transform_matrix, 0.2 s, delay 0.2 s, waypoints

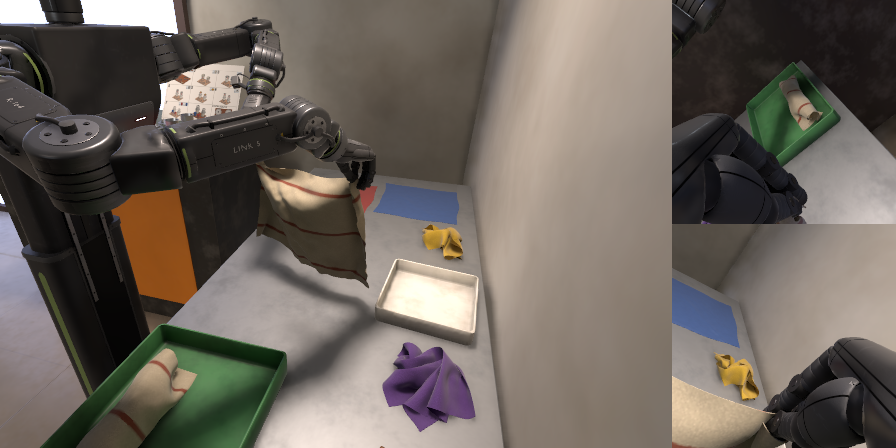R 619 36 1105, 11 27 -96, 54 79 28, 0, tips 12 39 104, 19 43 106, 2 40 106, -11 39 102, -23 40 92. L 349 125 1121, 0 -2 -100, -6 100 -2, 0, tips 11 -38 104, 18 -40 105, 3 -41 107, -10 -39 102, -24 -40 92. Base. Camera 755 -643 1383, -22 85 -48, 97 26 3
right matrix: -0.833 0.542 0.107 0.619 0.549 0.792 0.267 0.036 0.060 0.282 -0.958 1.105; gripper: 0.000; thumb: 0.012 0.039 0.104; index: 0.019 0.043 0.106; middle: 0.002 0.040 0.106; ring: -0.011 0.039 0.102; little: -0.023 0.040 0.092
left matrix: -0.998 -0.058 0.002 0.349 -0.058 0.998 -0.024 0.125 0.000 -0.024 -1.000 1.121; gripper: 0.000; thumb: 0.011 -0.038 0.104; index: 0.018 -0.040 0.105; middle: 0.003 -0.041 0.107; ring: -0.010 -0.039 0.102; little: -0.024 -0.040 0.092
base: 0.000 0.000 0.000

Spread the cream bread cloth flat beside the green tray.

right matrix: -0.825 0.544 0.152 0.643 0.565 0.784 0.259 0.099 0.022 0.299 -0.954 1.105; thumb: 0.017 0.068 0.088; index: 0.015 0.023 0.096; middle: 0.004 0.029 0.101; little: -0.023 0.041 0.092
left matrix: -0.996 -0.090 0.000 0.341 -0.090 0.996 -0.007 0.129 0.001 -0.007 -1.000 1.105; thumb: 0.017 -0.065 0.089; index: 0.016 -0.025 0.098; middle: 0.005 -0.030 0.100; ring: -0.010 -0.038 0.102
base: 0.000 -0.001 0.000
